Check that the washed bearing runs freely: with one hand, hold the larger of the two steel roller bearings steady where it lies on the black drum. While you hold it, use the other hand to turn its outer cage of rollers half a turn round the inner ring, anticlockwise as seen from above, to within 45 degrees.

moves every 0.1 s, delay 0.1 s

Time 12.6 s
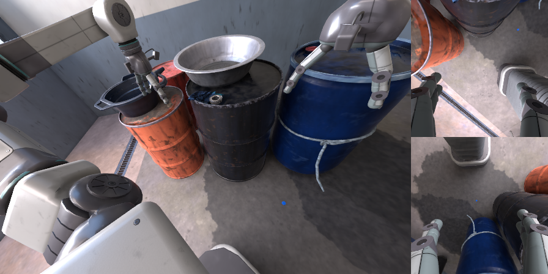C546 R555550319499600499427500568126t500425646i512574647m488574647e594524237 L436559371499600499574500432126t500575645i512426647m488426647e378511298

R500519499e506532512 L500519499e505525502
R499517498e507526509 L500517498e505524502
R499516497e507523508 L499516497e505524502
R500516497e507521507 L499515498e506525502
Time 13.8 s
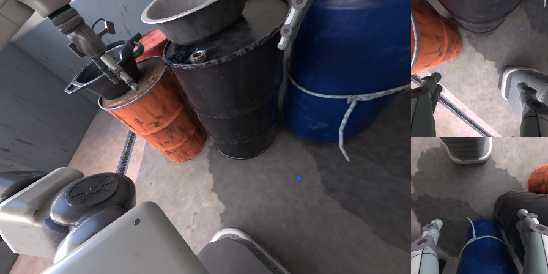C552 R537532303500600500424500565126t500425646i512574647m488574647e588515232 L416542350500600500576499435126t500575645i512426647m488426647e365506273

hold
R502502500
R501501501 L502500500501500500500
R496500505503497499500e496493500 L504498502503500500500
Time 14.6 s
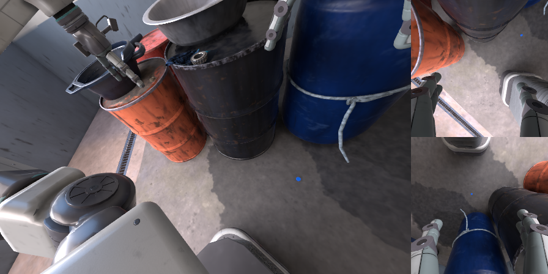C551 R533533310504599513418496557126t500425646i512574647m488574647e587510231 L420542354502600507577503437126t500575645i512426647m488426647e366507274

R486502522515490495500e496500503 L515497511508498497500
R486503523515490495500 L515498511508498497500
R485501523515489495500 L515497511508498497500
R484500522515489495500 L514497511508498497500
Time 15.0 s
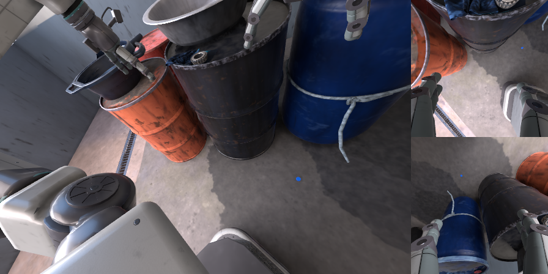C551 R526534321508593536410491542126t500425646i512574647m488574647e584507231 L427542360506598519579507440126t500575645i512426647m488426647e366508276

R485501522515490495500 L513497511509498497500
R486503522515490495500 L513498511508498498500
R485503523515489495500e499507505 L514498511508498498500
R486502524515489495500e499507505 L514499511508498497500
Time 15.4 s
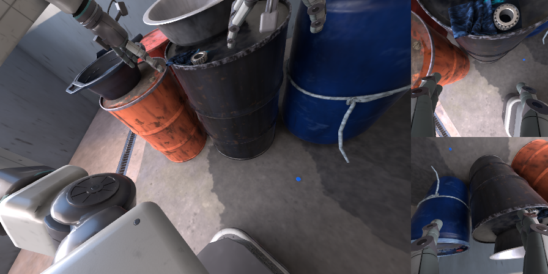C551 R520535332507582557404491525126t500425646i512574647m488574647e583509234 L433541366509595531582511443126t500575645i512426647m488426647e366509279

R486501522515490495500e499508506 L513498511509498497500
R487503522515490495500e499511507 L513498512508498497500
R487502523515490495500e499512507 L512498513508498497500e502502508
R487503523515490496500e498514508 L512499513508499497500e502500510
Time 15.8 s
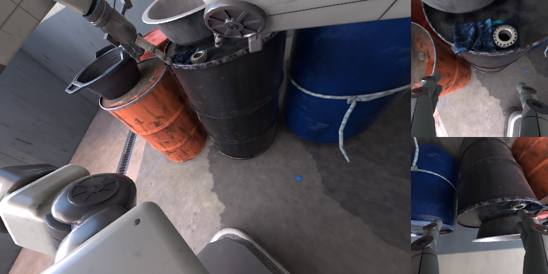C552 R513535343503567574400495508126t500425646i512574647m488574647e582511235 L438540371511590543584514448126t500575645i512426647m488426647e367508280

R486502524515489495500 L512499513509498497500e502500510
R487503524515489495500 L511500513509498497500
R488505524515489495500 L511501514508498497500
R488504524515490495500 L511500514508498497500
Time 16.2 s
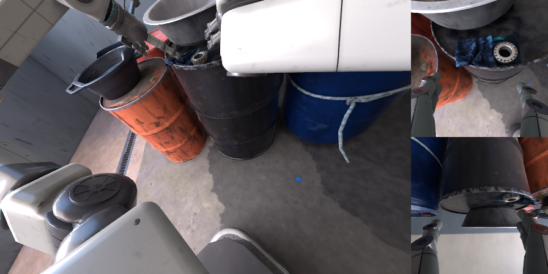C551 R507537355494549587400503491126t500425646i512574647m488574647e581518239 L444541379514583554586517452126t500575645i512426647m488426647e368510284

R488503524515490496500 L510501514508498498500
R489503524515489496500 L509501514509498498500
R490505525515489495500 L508501515509498497500
R491505522514490495500 L506502514508498497500
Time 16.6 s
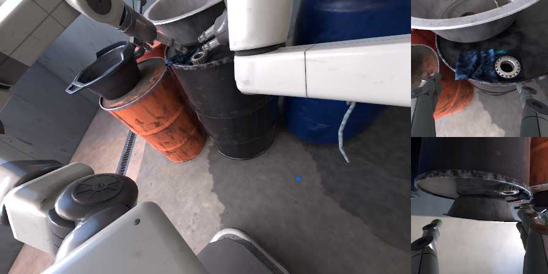C551 R501539367482530594404513477126t500425646i512574647m488574647e579527243 L448542386515575564588520457126t500575645i512426647m488426647e369510286

R492504518513492496500 L504502511506499498500
R496502513510494497500 L503501507505499498500
R498501508506496498500 L502500504
R499499504 L501499501502500500500
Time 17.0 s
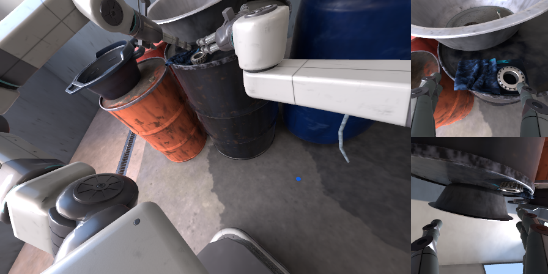C551 R498541374473516595408523470126t500425646i512574647m488574647e577538246 L450544391516569571590520461126t500575645i512426647m488426647e369510288

R499499500501499500500
L500498499
hold
hold
hold
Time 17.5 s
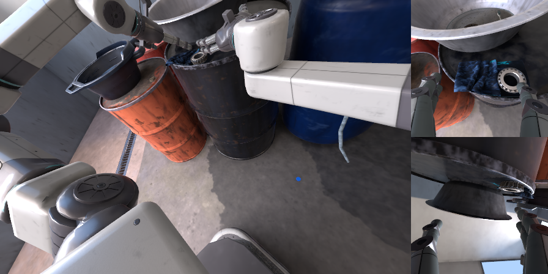C551 R497541375472515595408524469126t500425646i512574647m488574647e576540247 L450544392516568571590521461126t500575645i512426647m488426647e369510288

R501497498 L500497497
R501496497
L500497497
hold
hold
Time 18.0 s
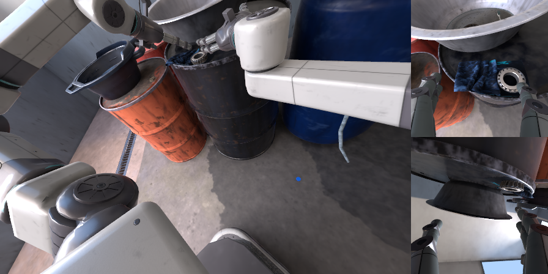C551 R498541375472515595408524469126t500425646i512574647m488574647e576540247 L450543391516568571590521461126t500575645i512426647m488426647e369510288

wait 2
Re497512502
Re496519503
R498501507 L501500507
R494504519 L504503520
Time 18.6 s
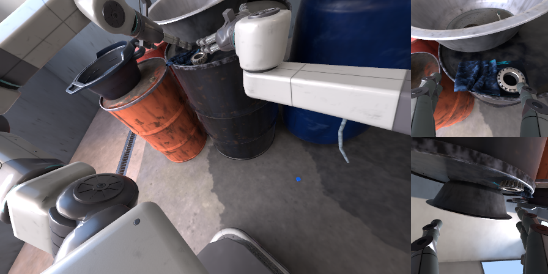C551 R498541375472515595408524469126t500425646i512574647m488574647e576544247 L450543391516568571590521461126t500575645i512426647m488426647e369510288

R491507527501500501500e470505513 L506506528500500499500
R490509529e466508514 L506509530
R492513524 L505512525
R494519518 L505518519
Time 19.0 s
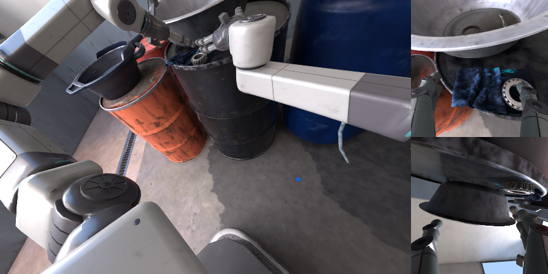C551 R494544386472514595408524469126t500425646i512574647m488574647e565546252 L453547403516569571590520460126t500575645i512426647m488426647e373514298

R497514510 L503513511
R498505502 L500505503
hold
hold
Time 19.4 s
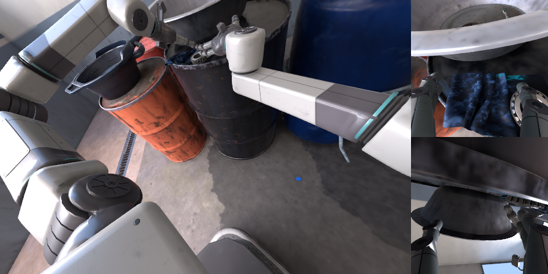C552 R492550392472514595408524469126t500425646i512574647m488574647e558551253 L454553409516569571590520461126t500575645i512426647m488426647e375517302

hold
R501501499
R501504498
R500504498
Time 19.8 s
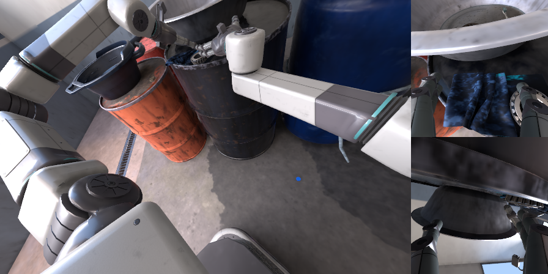C552 R492551392472514595408524469126t500425646i512574647m488574647e558552254 L454553409516568571590520461126t500575645i512426647m488426647e375517303

R500502498
R500502498
R500502498
R501502499
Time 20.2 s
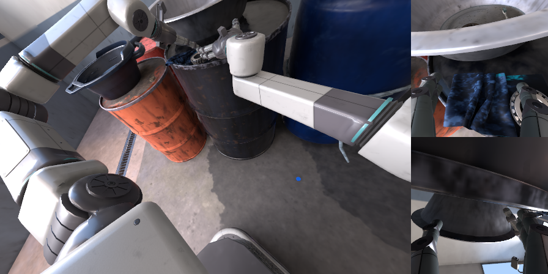C551 R492553392472514595408523469126t500425646i512573647m488574647e558553254 L454553409516568571590520461126t500575645i512426647m488426647e375517303

R501502499i500502499
hold
hold
Ri500503499 L500499498
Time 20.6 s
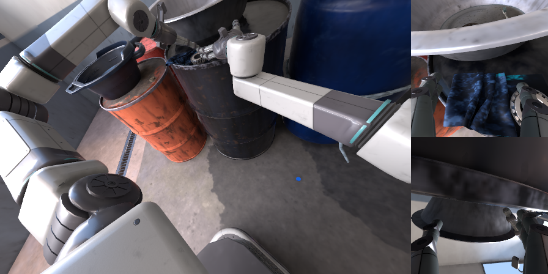C551 R492553392471514595408522469126t500425646i512573647m488574647e558554254 L454553409516568571590520461126t500575645i512426647m488426647e375517303

R500502499 L501502498
Ri500503499 L501504498
L500504498
L498502498
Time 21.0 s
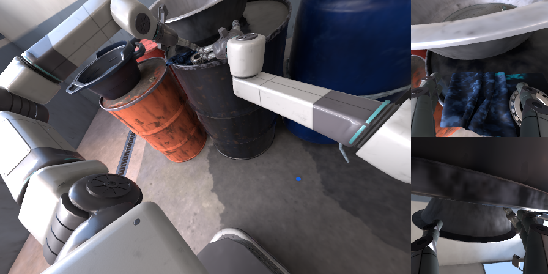C551 R492553392471513595407521469126t500425646i512573647m488574647e557554254 L454555409516568571590520461126t500575645i512426647m488426647e375517303

Ri500504499 L493501499
L488500499
L486500497
Ri500504498 L486500494
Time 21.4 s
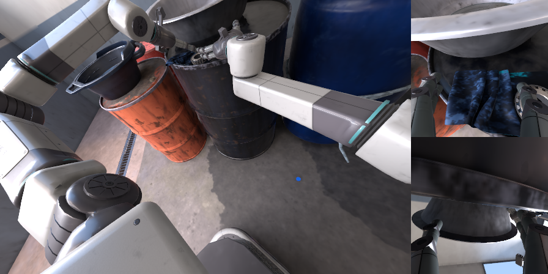C551 R492553392471513595407521469126t500425646i512573647m488574647e557554254 L451555409517568571590519461126t500575645i512426647m488426647e374517301

L487500492
L489500490
Ri500505498 L491500488
L493500486
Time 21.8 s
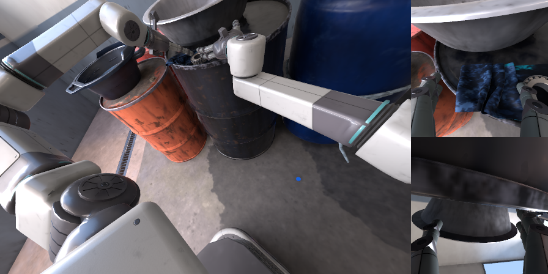C551 R492553392471513595407521469126t500425646i512573647m488574647e557554254 L446555406517568571590519461126t500575645i512426647m488426647e371514296

L496500485
Ri500505498 L498500485
Ri500505497 L500500485
L503500485
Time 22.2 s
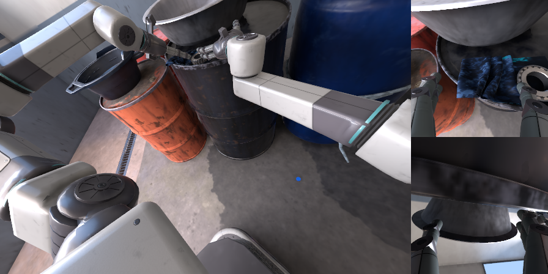C551 R493553392471513595407521469126t500425646i512573647m488574647e557554254 L444555400517568571590519461126t500576645i512426647m488426647e369511290

L506500487
Ri500506498 L508500488
L510500489
R500502498 L510500491t500499501
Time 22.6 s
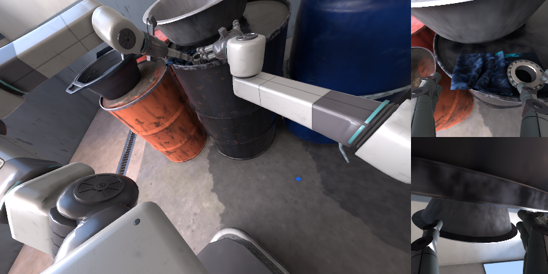C551 R493553392471513595407521469126t500425646i512574646m488574647e557554254 L447555394517568571590519461126t500576645i512426647m488426647e369510287

L506500494
hold
Lt500499500
hold
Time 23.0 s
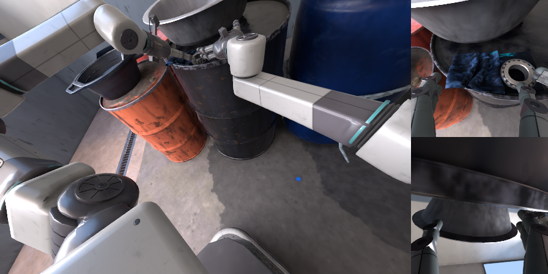C551 R493553392471513595407521469126t500425646i512574647m488574647e557554254 L449555393517568571590519461126t500575646i512426647m488426647e370509288

hold
hold
R499494499 L500492499
R500486497 L499484497
